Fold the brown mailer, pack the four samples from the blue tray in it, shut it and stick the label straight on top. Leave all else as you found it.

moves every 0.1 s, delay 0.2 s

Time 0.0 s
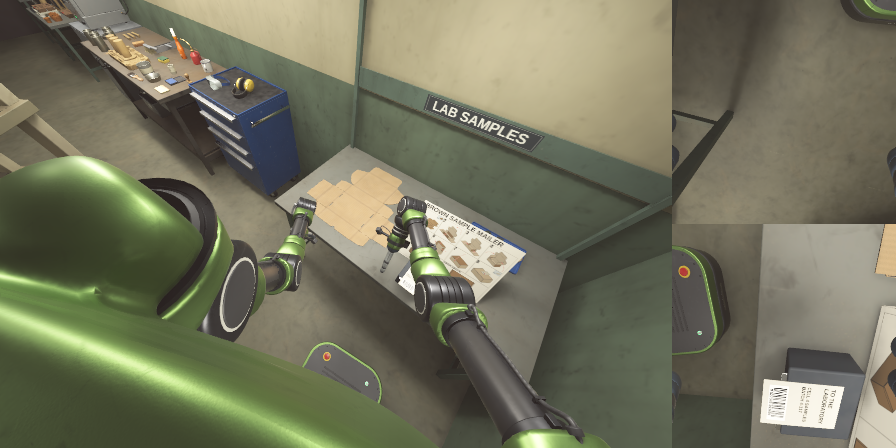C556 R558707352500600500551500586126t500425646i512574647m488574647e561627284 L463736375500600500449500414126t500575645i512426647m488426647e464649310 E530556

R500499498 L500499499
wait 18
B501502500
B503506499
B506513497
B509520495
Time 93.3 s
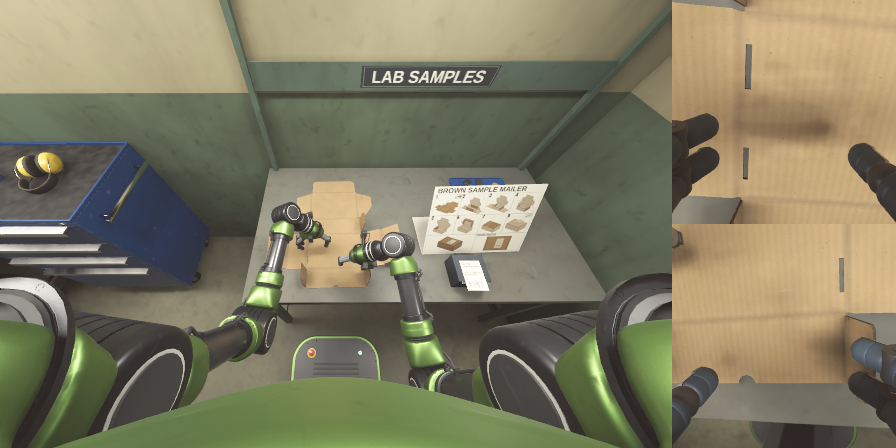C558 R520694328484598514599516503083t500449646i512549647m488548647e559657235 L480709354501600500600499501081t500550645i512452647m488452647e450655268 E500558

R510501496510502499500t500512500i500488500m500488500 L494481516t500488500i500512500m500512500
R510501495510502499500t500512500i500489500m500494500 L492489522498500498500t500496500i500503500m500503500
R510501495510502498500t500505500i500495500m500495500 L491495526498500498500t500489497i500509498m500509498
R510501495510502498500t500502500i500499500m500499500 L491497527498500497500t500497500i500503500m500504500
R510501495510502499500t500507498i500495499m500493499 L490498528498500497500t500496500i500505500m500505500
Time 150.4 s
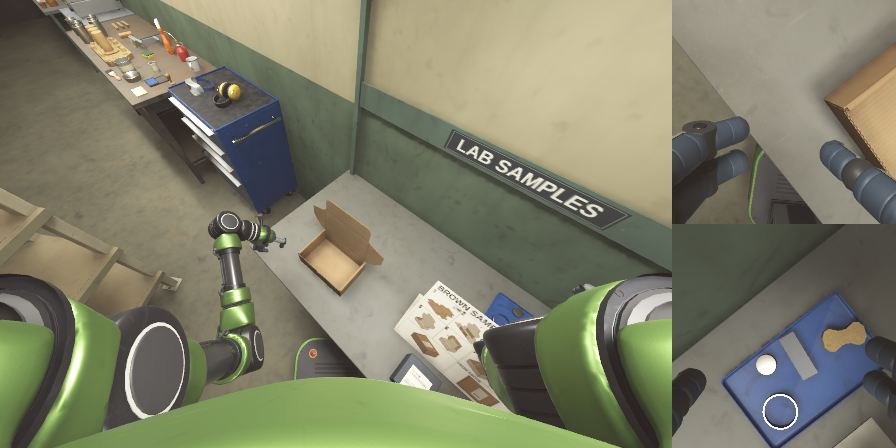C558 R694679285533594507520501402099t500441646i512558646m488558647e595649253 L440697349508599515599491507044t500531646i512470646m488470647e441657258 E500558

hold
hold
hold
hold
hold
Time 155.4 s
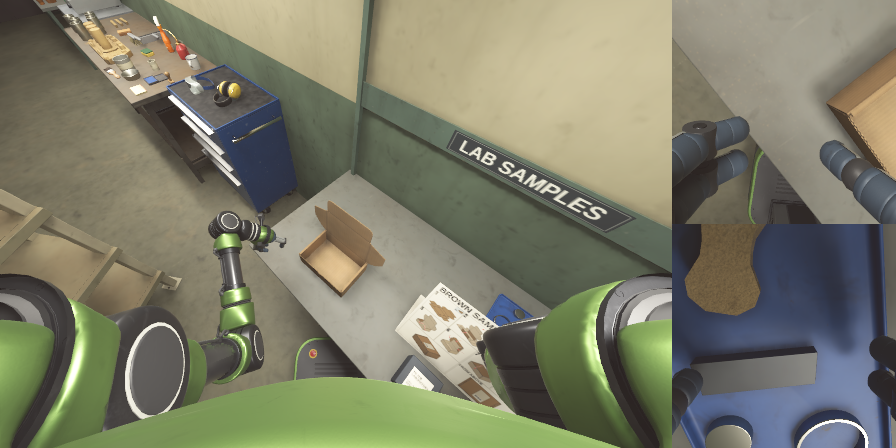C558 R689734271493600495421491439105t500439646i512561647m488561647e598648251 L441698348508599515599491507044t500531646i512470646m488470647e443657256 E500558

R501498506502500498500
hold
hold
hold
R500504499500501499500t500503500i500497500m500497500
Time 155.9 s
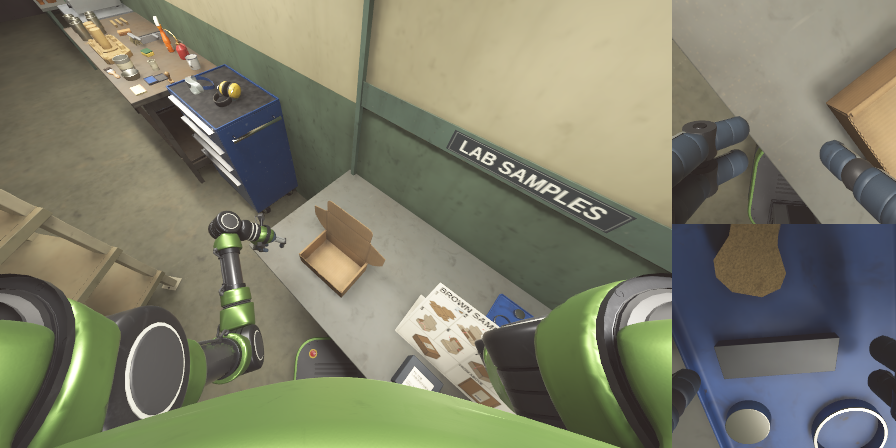C558 R690733275497600498421496439106t500438645i512561647m488561647e598648252 L441698348508599515599491507044t500531646i512470646m488470647e443657256 E500558

R500508499500502499500t500505501i500496501
R500511499501502499500t500502500i500498500
R500512499501502499500t500506501i500496501m500496501
R499511499t500499500i500500499m500499500
R499510499t500499500i500501500
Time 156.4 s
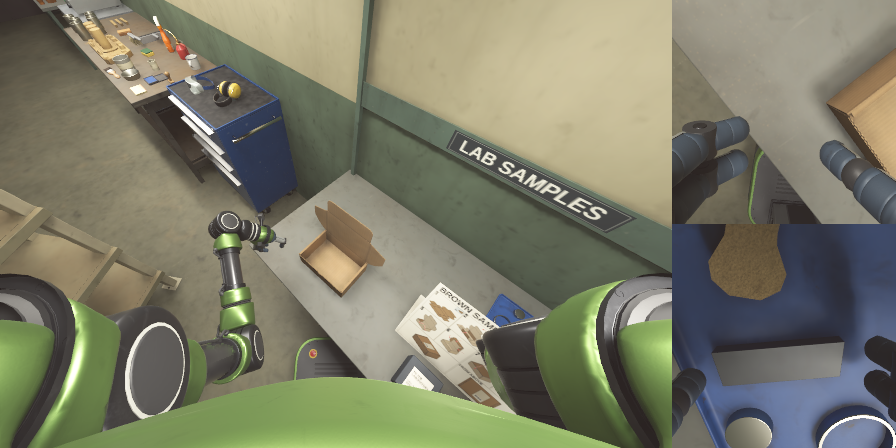C558 R691736274498600498420497440100t500441646i512558647m488558647e598648252 L441698348508599515599491507044t500531646i512470646m488470647e443657256 E500558

R499507499m500501499
Ri500501500
Rm500501500
Rt500503500i500496500m500496500
Rt500504500i500495500m500494500
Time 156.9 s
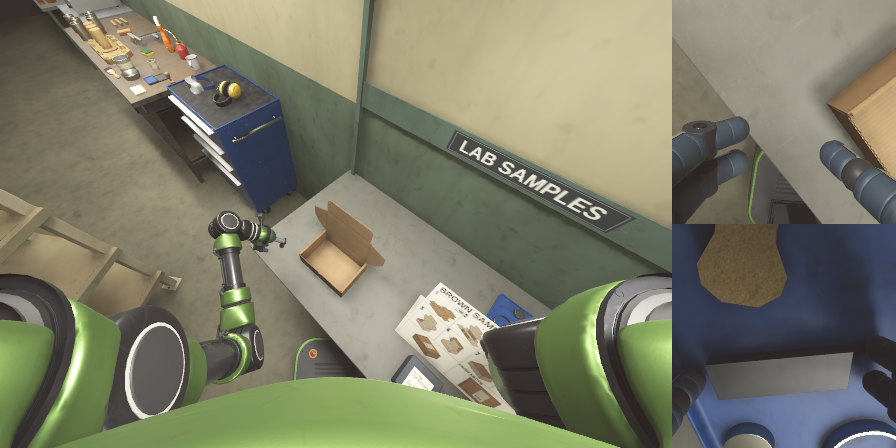C558 R691739274498600498419498441100t500441646i512558647m488557646e600647252 L441698348508599515599491507044t500531646i512470646m488470647e443657256 E500558

Rm500495500
Rt500504500i500495500m500495500
Rt500504500i500495500m500494500
Rt500499500i500495500
Rt500498500i500495500m500495500
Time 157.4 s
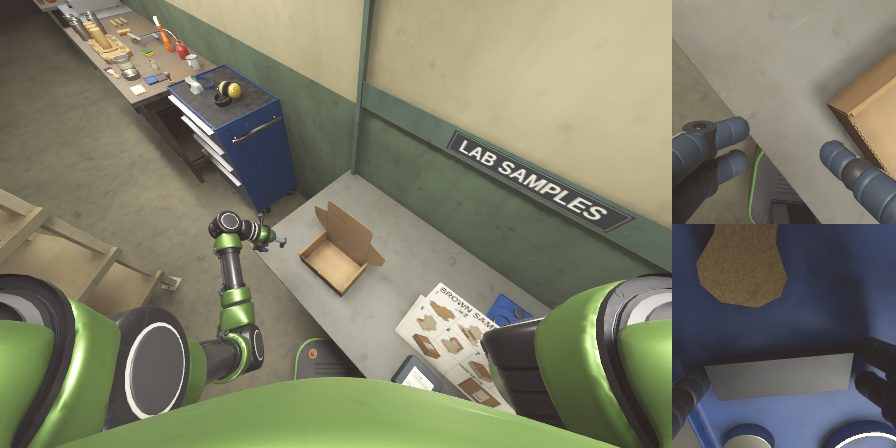C558 R691739275498600498419498441090t500445646i512552647m488551646e601647252 L441698348508599515599491507044t500531646i512470646m488470647e443657257 E500558

Rt500502500i500498500m500498500
Rt500510500i500494500m500494500
Rt500517500i500490500m500490500
Rt500518500i500488500m500488500
Rt500518500i500486500m500486500
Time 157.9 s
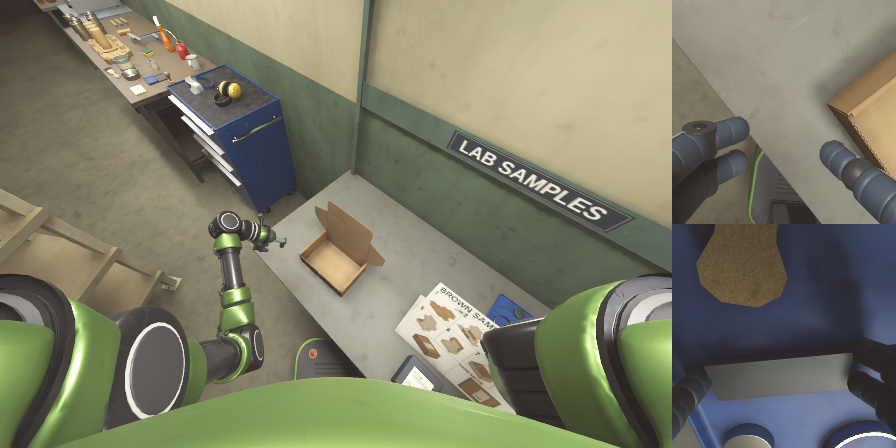C558 R691739275498600498419498441085t500446645i512549647m488547646e601647252 L441698348508599515599491507044t500531646i512470646m488470647e443657257 E500558

R499499499i500485500
Ri500484499
Rt500517499i500483499m500492500
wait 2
R499499499t500509500i500492500m500496500
R499498499t500500501i500499500m500499500
R499497499t500498500i500501500m500502500
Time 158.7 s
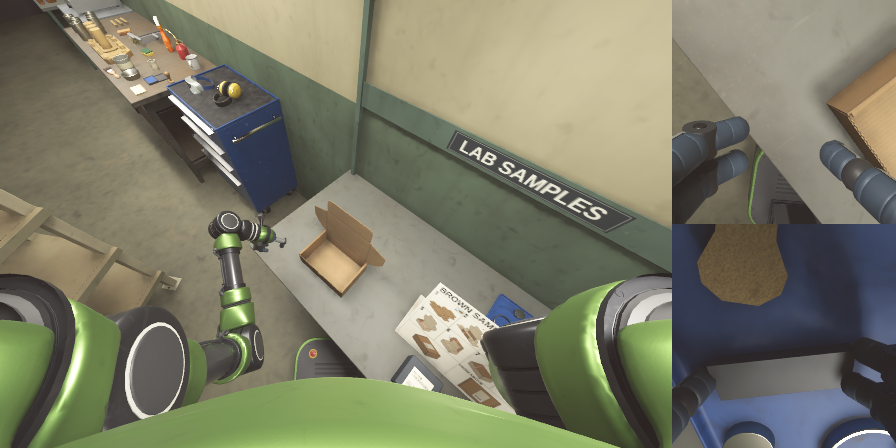C558 R691739274498600498419497441081t500448645i512550647m488543646e601646252 L441698348508599515599491507044t500531646i512470646m488470647e443657256 E500558

R499497499t500497500i500503500m500503500
R499497499t500497500i500504500m500505500
Rt500493500i500508500m500512500
Rt500495500i500506500m500513500
hold
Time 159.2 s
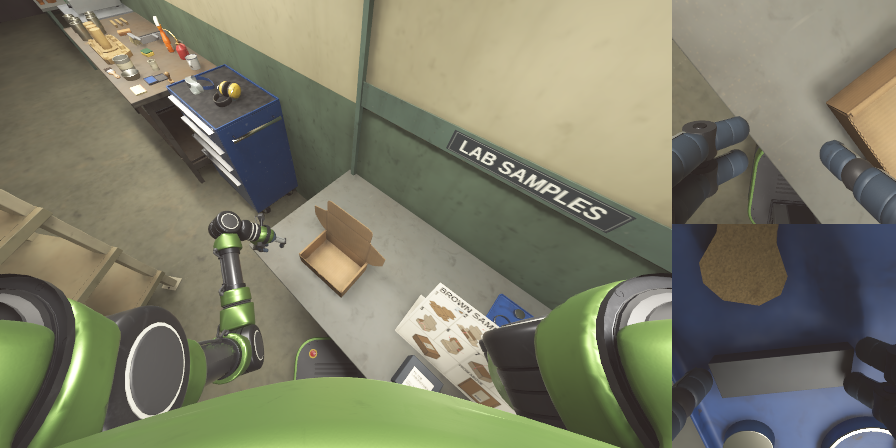C558 R691739274498600498419498441087t500445645i512553647m488546646e600647252 L441698348508599515599491507044t500531646i512470646m488470647e443657256 E500558

Ri500501500m500505500
hold
hold
R499496499 L499497499
R499490499e500491500 L499491499e500491500
R499482499e501482500 L499483499e500483500
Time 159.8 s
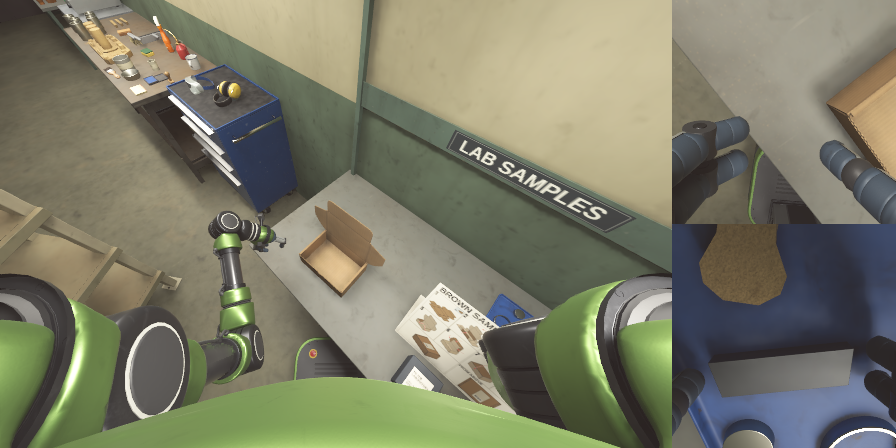C558 R691738274498600498419498441101t500441645i512558647m488558646e600647252 L441698348508599515599491507044t500531646i512470646m488470647e443657256 E500558

R499476499e502474500 L499477499e500475500
R499477499e502475500 L499478499e500476500
R499483499e501483500 L499484499e500484500
hold
L499497499
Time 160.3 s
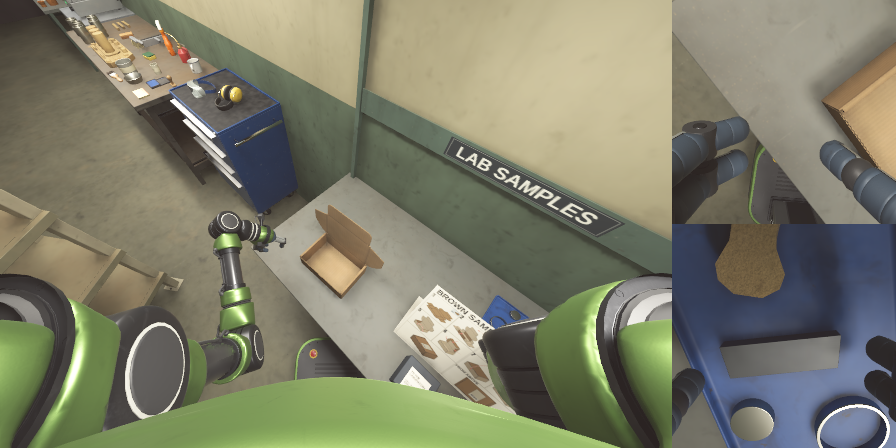C558 R691738274498600498419498441101t500441645i512558647m488558646e600648252 L441698348508599515599491507044t500531646i512470646m488470647e443658256 E500558

hold
hold
R499505499
R499511499501500499500
R499516499
R499517499
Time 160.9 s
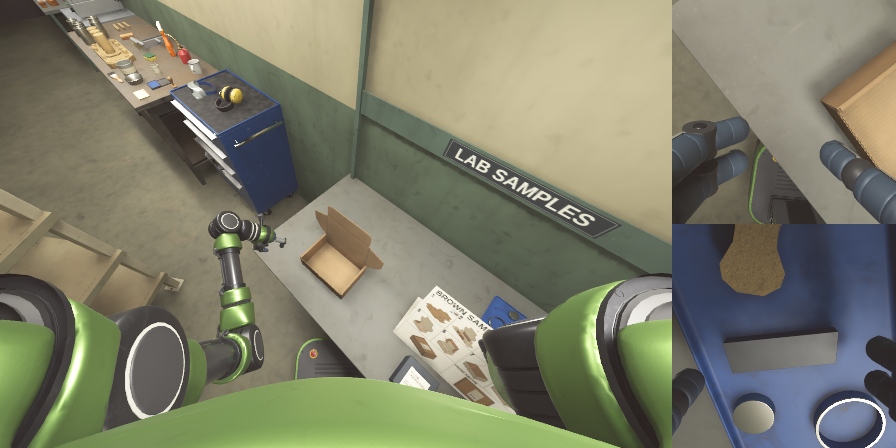C558 R691739274498600498419498441101t500441645i512558647m488558646e600647252 L441698348508599515599491507044t500531646i512470646m488470647e443657256 E500558

R499515499501500499500
R498513498
R498511499
R499509499
R499506499
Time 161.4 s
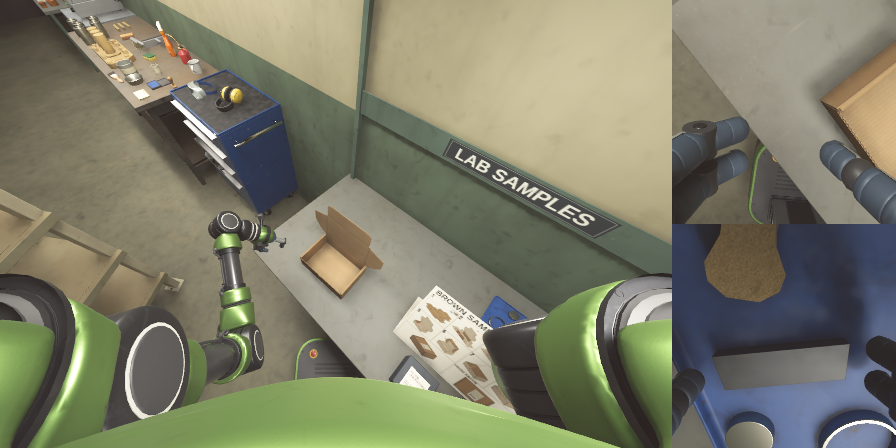C558 R690745274499600500419499441101t500441645i512558647m488558646e604645252 L441698348508599515599491507044t500531646i512470646m488470647e443657256 E500558

hold
hold
Rt500504500i500497500m500495500
Rt500505500i500496500
Rt500505500i500496500m500495500
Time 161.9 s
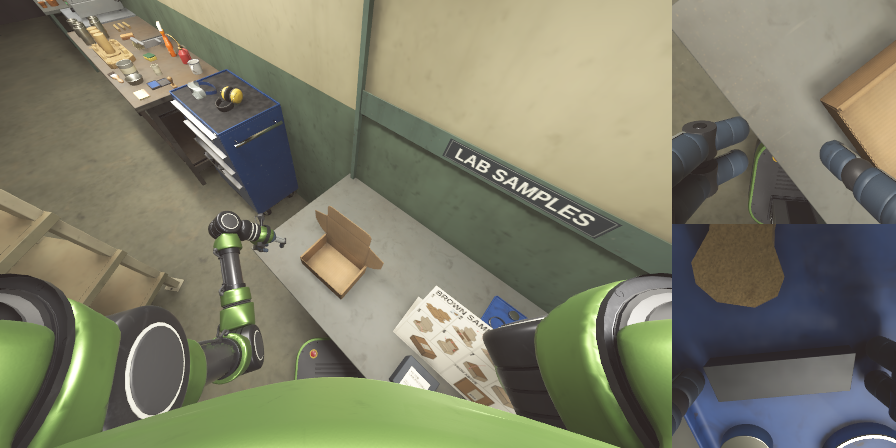C558 R690748274500600500419499441101t500441645i512558647m488558646e606643253 L441698348508599515599491507044t500531646i512470646m488470647e443657256 E500558

Rt500505500i500496500m500495500
Rt500501500i500495500m500495500
Rm500494500
Rt500499500i500495500m500494500
Ri500495500m500499500
Ri500495500m500501500
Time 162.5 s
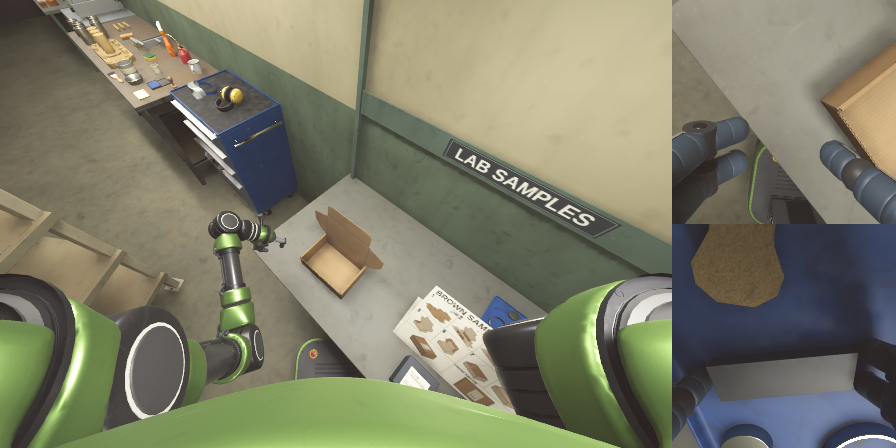C558 R690748274499600500419499441089t500446645i512552647m488551646e606643253 L441698348508599515599491507044t500531646i512470646m488470647e443657256 E500558

Ri500495500
Rt500507500i500496500m500494500
Rt500513500i500492500m500489500
Rt500519500i500487500m500485500
Rt500517500m500487500
Rt500518500i500485500m500485500
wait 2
R499494499
R499488500
R500477500
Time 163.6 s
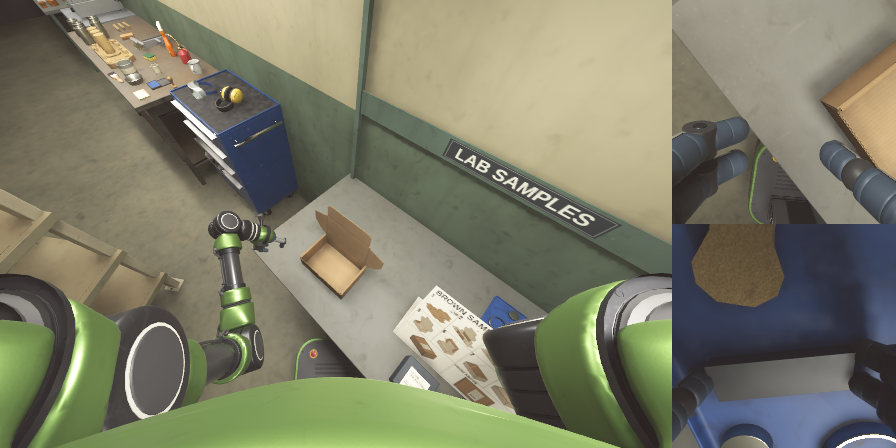C558 R690748274499600500419499441084t500447645i512549647m488548646e606643253 L441698348508599515599491507044t500531646i512470646m488470647e443657256 E500558

R499469499i500483499m500491500
R499472498
R498482498
hold
hold
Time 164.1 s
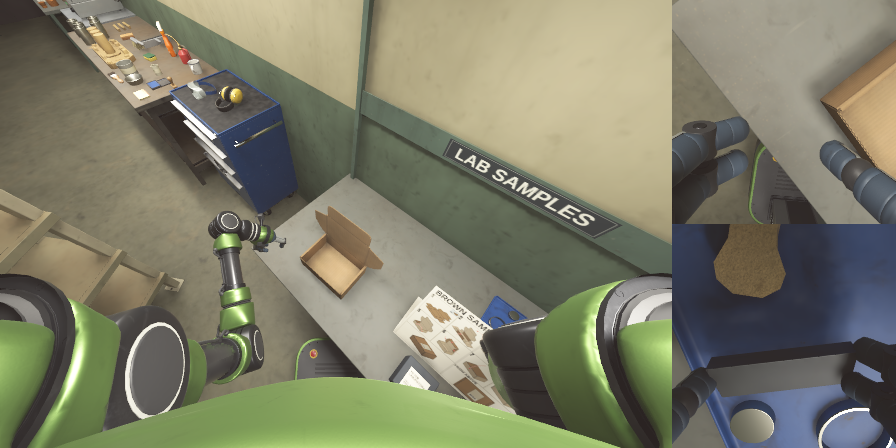C558 R690740274500600500419500441081t500449645i512550647m488543647e599647252 L441698348508599515599491507044t500531646i512470646m488470647e443657256 E500558

hold
hold
R498476502500492500500
R497454504500484500500
R495437510500478499500
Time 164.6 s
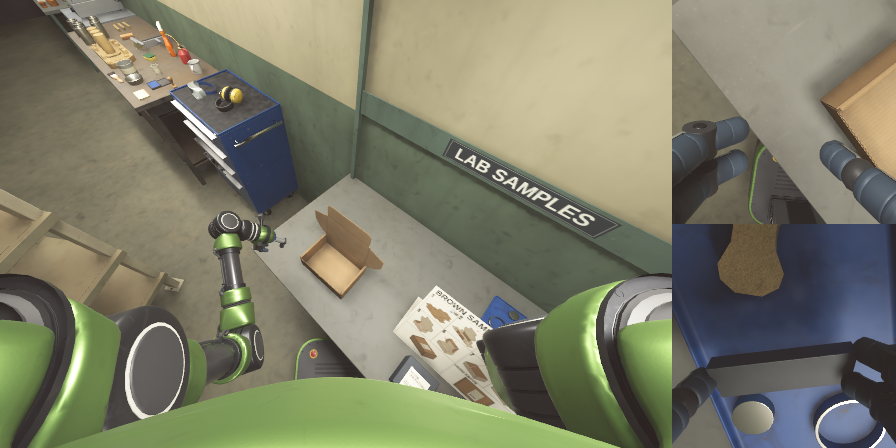C558 R690739274499600500419499441081t500449645i512550647m488543647e598648251 L441698348508599515599491507044t500531646i512470646m488470647e443657256 E500558

R492435514500476500500
R488437521500475500500
R484441527500475501500
R476445532500475501500
R468450536500475501500
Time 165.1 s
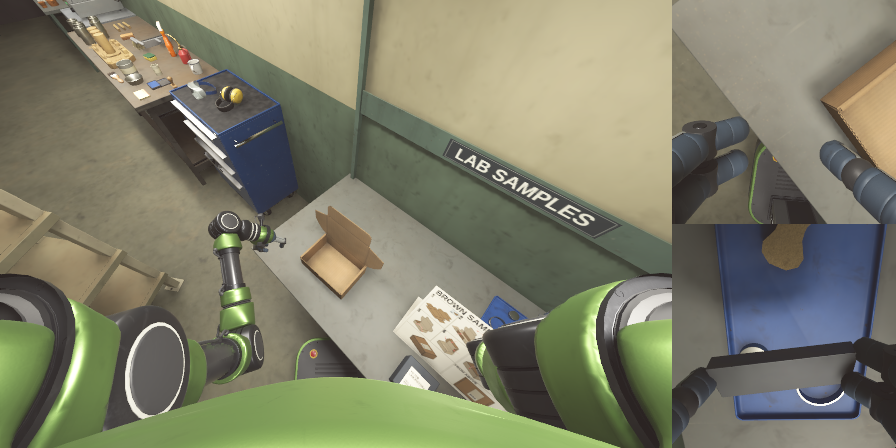C558 R689718279500600499438500422081t500449645i512550647m488543647e593650251 L441698348508599515599491507044t500531646i512470646m488470647e443657256 E500558

R459455538500476501500
R451460538501478500500
R446465537501480500500
R441471535500481501500
R438475533500482501500
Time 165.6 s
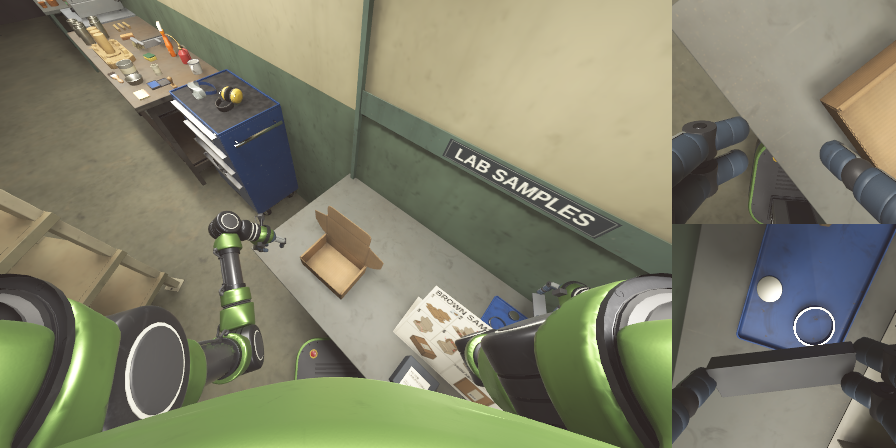C558 R676699293501600499467499406081t500449645i512550647m488543647e587652253 L441698348508599515599491507044t500531646i512470646m488470647e443657256 E500558

R436478531500484501500
R433480529500485501500
R432482527500486501500
R430484524501486501500
R430486522501487501500
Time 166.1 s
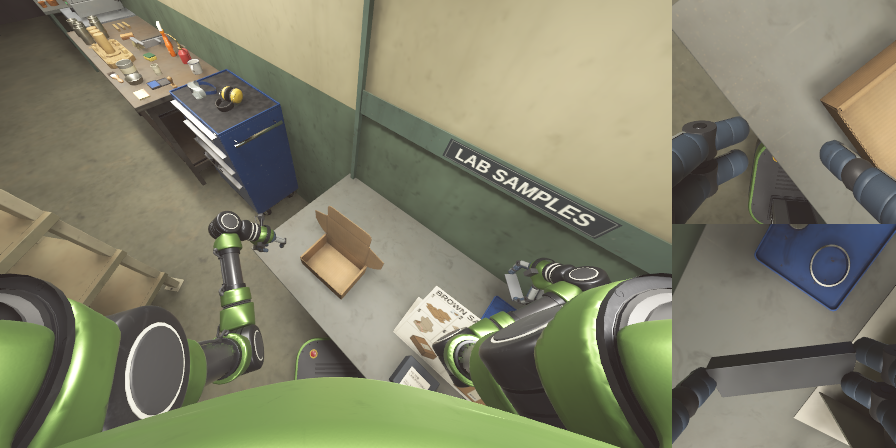C558 R652689307501600499490499400081t500449645i512550647m488543647e575655253 L441698348508599515599491507044t500531646i512470646m488470647e443657256 E500558

R429487520501487501500
R428488518500488501500
R428489516500488501500
R427490514500489501500
R427491512500489501500
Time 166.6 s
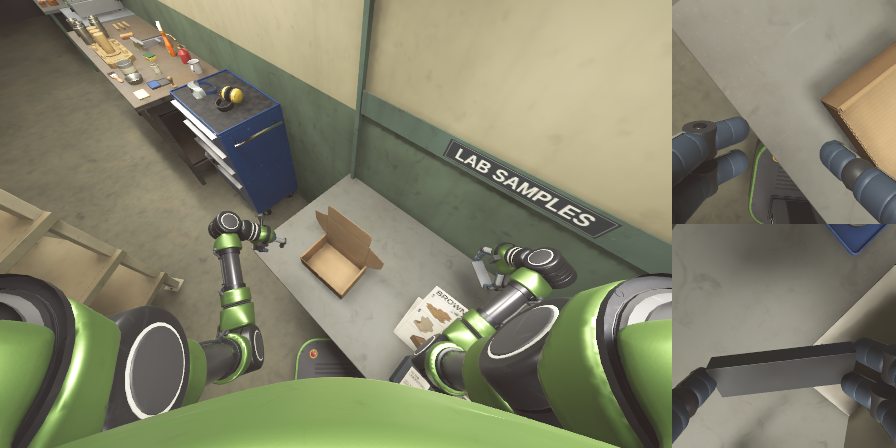C558 R625683316501600499509499400081t500449645i512550647m488543647e562657249 L441698348508599515599491507044t500531646i512470646m488470647e443657256 E500558

R427492510501489501500
R427492508501489501500
R426493506501489501500
R426493504500489501500
R426493502500489501500
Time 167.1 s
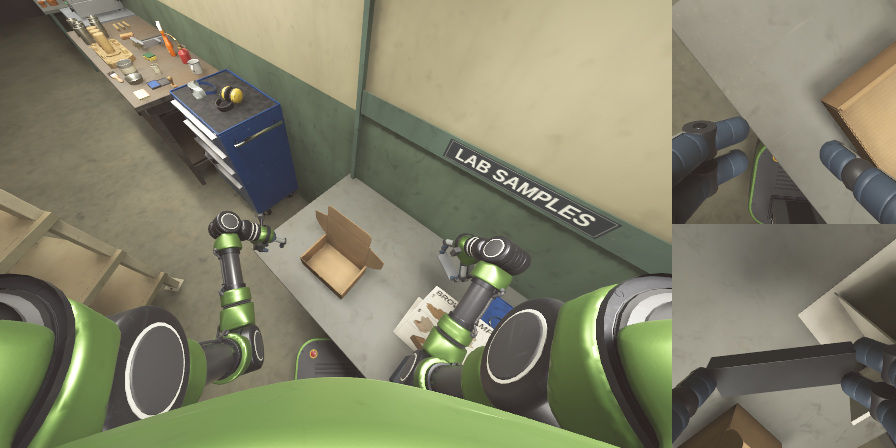C558 R596680321501600499524499403081t500449645i512550647m488543647e554657240 L441698348508599514599491507044t500531646i512470646m488470647e443657256 E500558

R426493501500489501500
R426494499500489501500
R426495498501488501500
R426496496500488501500
R425498495500488501500
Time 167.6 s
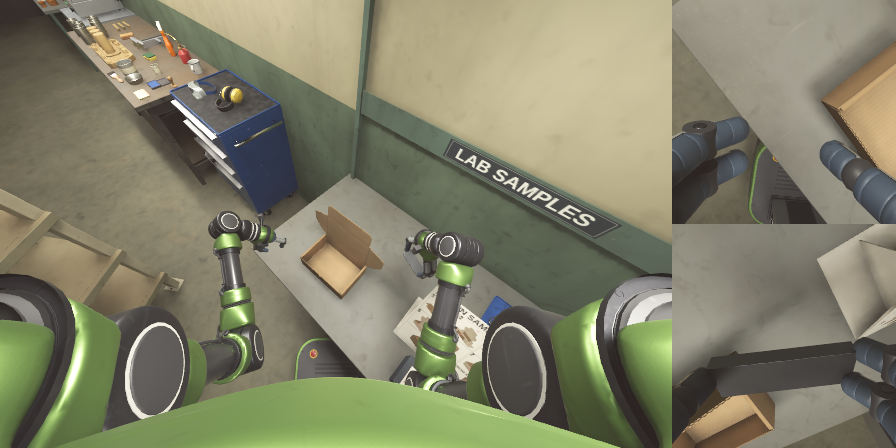C558 R566677323501600499539498408081t500449645i512550647m488543647e554656231 L441698348508599515599491507044t500531646i512470646m488470647e444657256 E500558

R426501495500488501500
R426506496501488502500
R427511498501487502500
R429518502500488502500
R431524507500488501500
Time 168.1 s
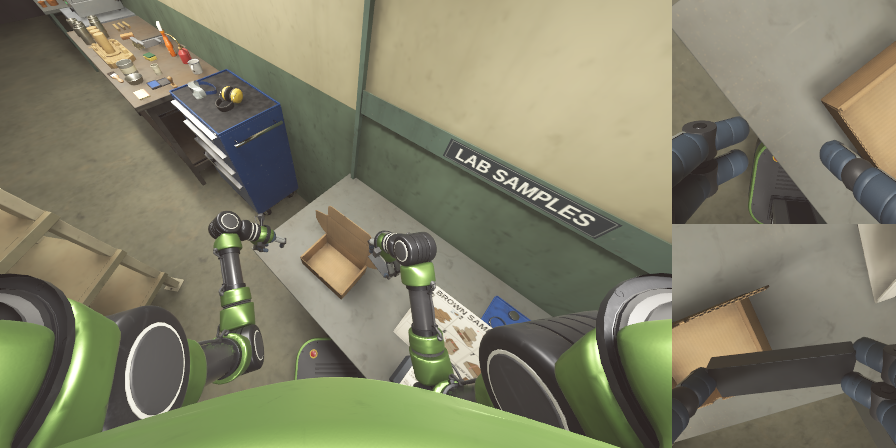C558 R537677322502600499553498415081t500449645i512550647m488543647e560656230 L441698348508599515599491507044t500531646i512470646m488470647e444657256 E500558

R436532512500490501500
R441540516500491501500
R449548517500492501500
R457554517501492501500
R468561514501492501500
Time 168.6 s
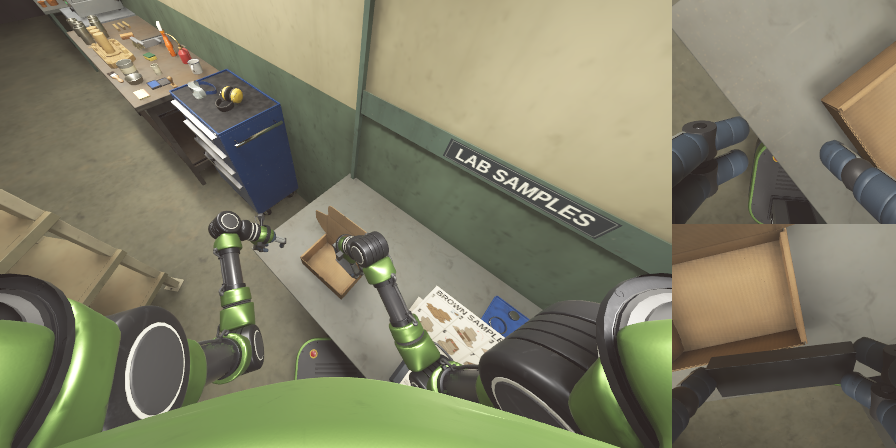C558 R510687325501600499566498425081t500449645i512550647m488543647e560657240 L441698348508599515599491507044t500531646i512470646m488470647e444657256 E500558

R479563509501493501500
R489548504
hold
R499510500
hold
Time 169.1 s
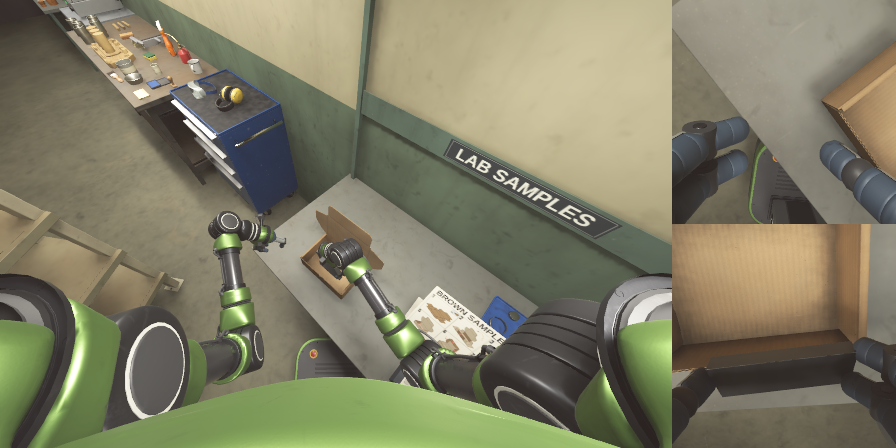C558 R498710330501600499573498432081t500449645i512550647m488543647e557657246 L441698347508599515599490507044t500531646i512470646m488470647e444657256 E500558

hold
hold
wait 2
R501499500
hold
hold
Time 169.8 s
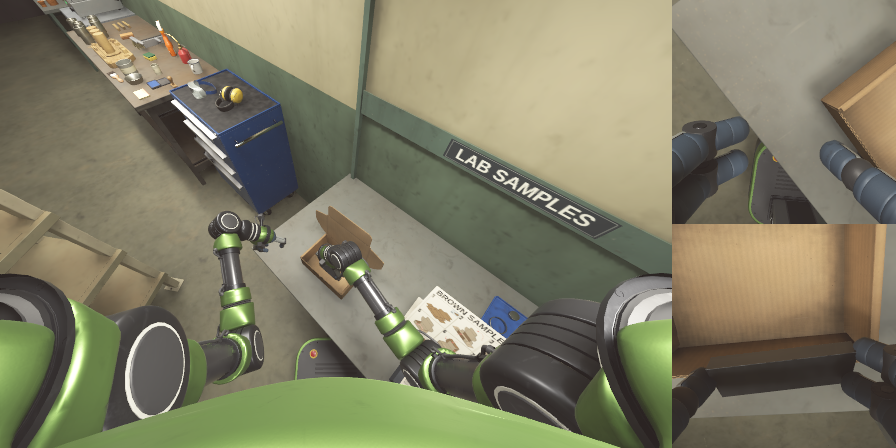C558 R497713331501600500573499432081t500449645i512550647m488543647e557657246 L441698348508599515599490507044t500531646i512470646m488470647e444657256 E500558

hold
R501499499
R501504499e500505500 L500504499e500505501
R501512499e500513500 L500512499e500513501
R501520498e500521500 L501521499e500521501
R500523499e500525500 L501524499e500525501
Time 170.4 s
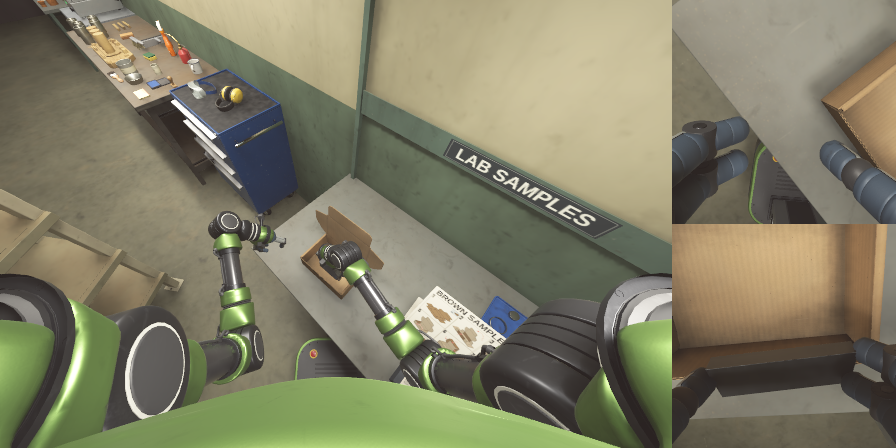C558 R497713331501600500573499432081t500449645i512550647m488543647e557657246 L441698348508599515599490507044t500531646i512470646m488470647e444656256 E500558

R500519499e500522500 L501520499e500521501
hold
hold
hold
hold
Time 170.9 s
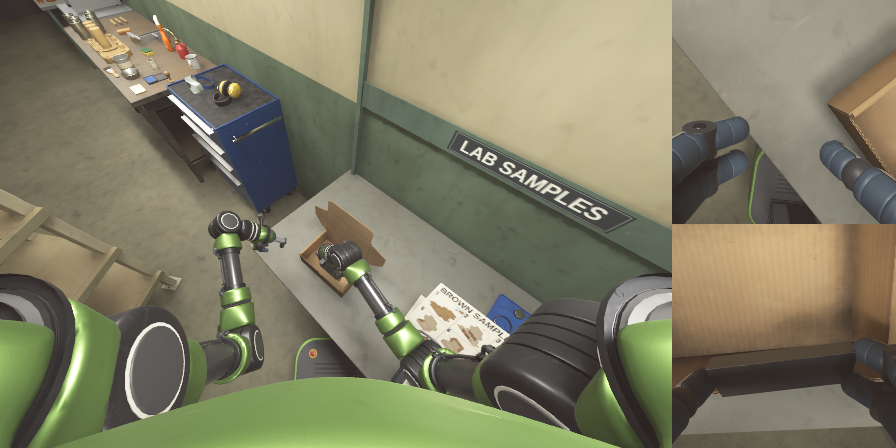C558 R497713331500600500573499432081t500449645i512550647m488543647e557657246 L441698347508599514599490507044t500531646i512470646m488470647e444657256 E500558

R501515499500500501500
R501531500
R501546500500499501500
R501552500
R501551500
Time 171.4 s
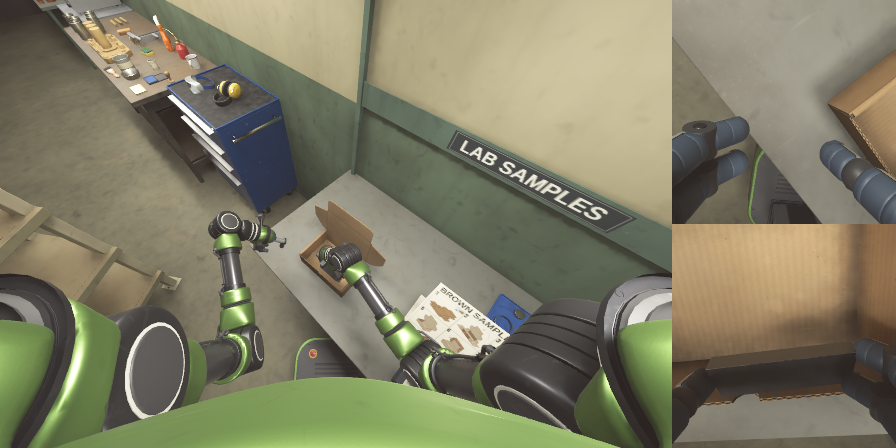C558 R497719331500600499573500432081t500449645i512550647m488543647e557657246 L441698348508599515599490507044t500531646i512470646m488470647e444657256 E500558

R501546499501500500500
R501535499
R500525498t500513500i500486499m500494499
R500513499t500504500i500495500m500498500
Rt500499500i500501500m500501500
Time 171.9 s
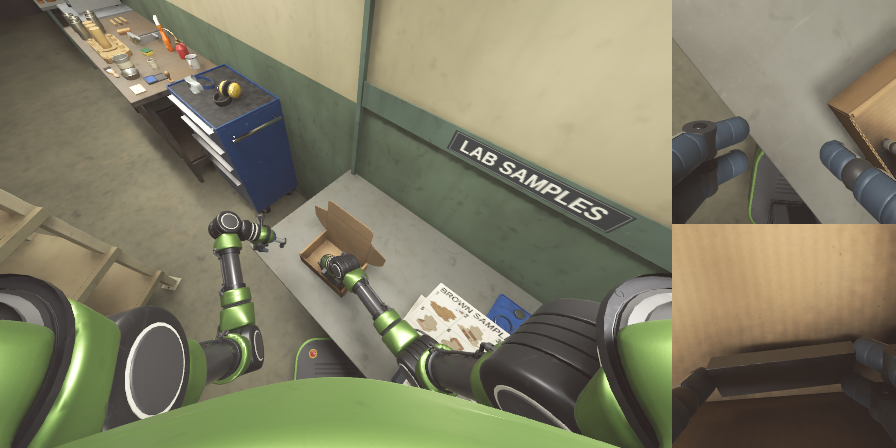C558 R498737331500600500574500433081t500449645i512550647m488543647e555657249 L441698347508599515599490507044t500531646i512470646m488470647e444657256 E500558

Rt500498500i500502500m500502501
Rt500496500i500503500m500503501
Rt500495500i500504500m500505501
Rt500495500i500506500m500514501
Rt500497500i500504500m500515500
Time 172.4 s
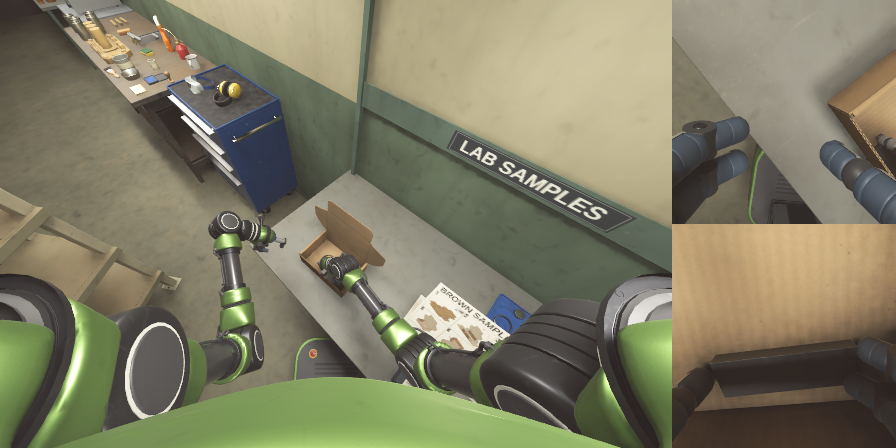C558 R497739332500600500574500433087t500446645i512553647m488545646e554657250 L441698348508599515599490507044t500531646i512470646m488470647e444657256 E500558

Ri500501500m500516500
Rm500507499
Rm500499500
Rm500496500
hold
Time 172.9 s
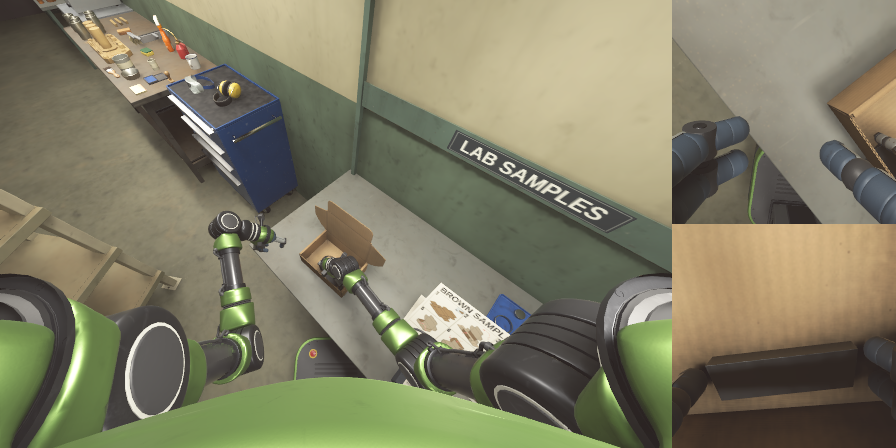C558 R497740331500600500574500433100t500442645i512557647m488561646e554657250 L441698348508599515599490507044t500531646i512470646m488470647e444657256 E500558

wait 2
R501493499
R501484499
R500468499
R500457499
R500463499
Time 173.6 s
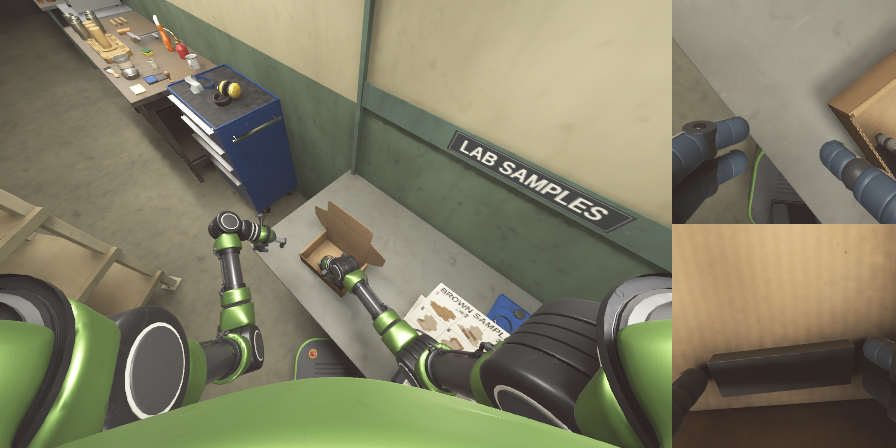C558 R498738331500600500574500433098t500442645i512557647m488557646e555657249 L441698348508599515599490507044t500531646i512470646m488470647e444657256 E500558

R501478499
hold
hold
hold
hold
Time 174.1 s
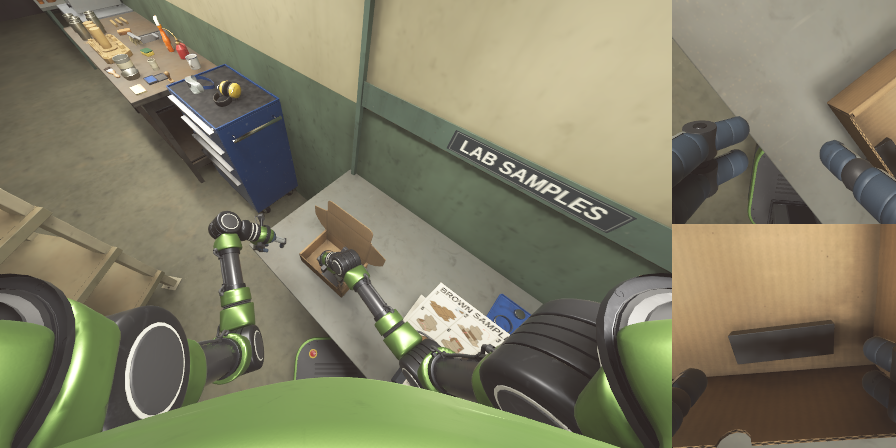C558 R498727331500600500574500433098t500442645i512557647m488557646e556657247 L441698348508599515599490507044t500531646i512470646m488470647e444657256 E500558

R500480499
R500461499t500505500i500496500m500495500
R502441498501500502500t500513500i500488500m500487500
R506432497502500503500
R512429495502500504500t500512500i500488500m500487500
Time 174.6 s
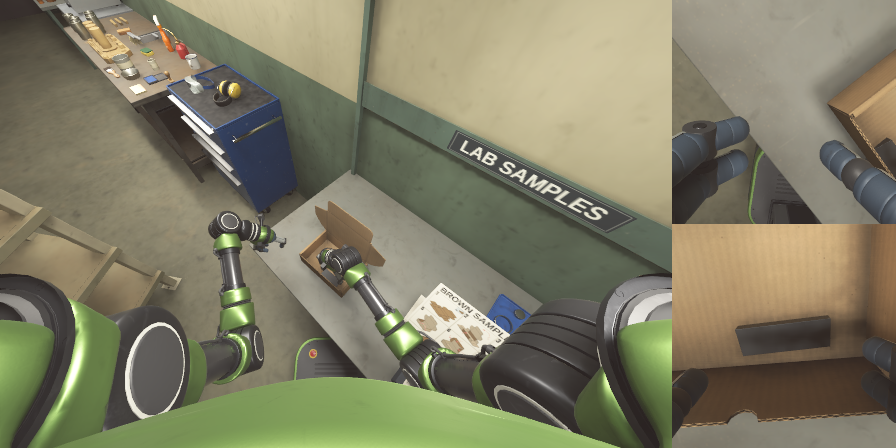C558 R497720331500600500574501433094t500444645i512555647m488555646e557657246 L441698348508599515599490507044t500531646i512470646m488470647e444657256 E500558

R518429493502500504500t500501500i500499500m500499500
R526431491502500504500t500506500i500496500m500496500
R533433489503500504500t500503500i500497500m500497500
R540438487502501504500t500505500i500495500m500495500
R546442486502502503500i500495500m500496500
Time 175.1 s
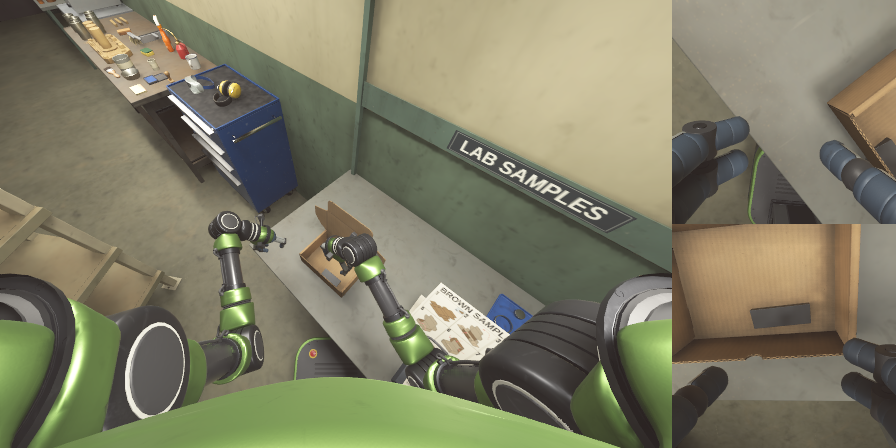C558 R503692329494600504574507433070t500457645i512544647m488543646e559657242 L441698348509599515599490507044t500531646i512470646m488470647e444657256 E500558

R552447486502503503500t500506500m500496500
R557452487502504502500t500501500m500499500
R562460489501505502500
R566467492501507502500
R570476495500509501500
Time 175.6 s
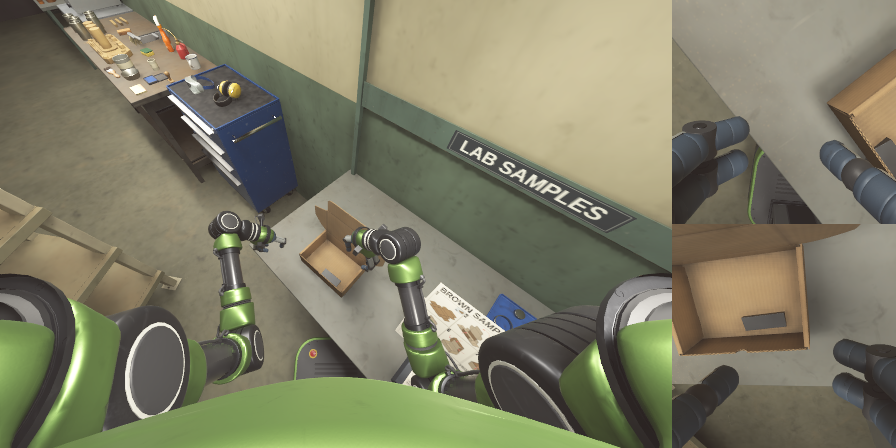C558 R522669325489599508571514431059t500462645i512539647m488538646e560657235 L441698348509599515599490507044t500531646i512470646m488470647e444657256 E500558

R573484497500511501500
R575492499499512500500
R576498499498513499500
R576503498498514499500
R575507496497515499500
